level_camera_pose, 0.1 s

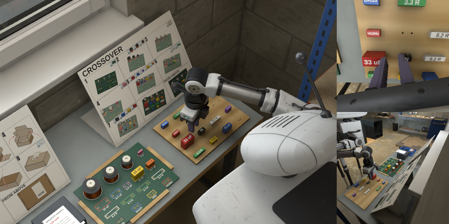R 86 1342 1035, 0 100 0, 50 0 87, 21. Base. Camera 2180, 0 77 63, 100 0 0
R522835509500600500550500587021 B500500500

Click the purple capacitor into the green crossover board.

R531836517500600500513500599021
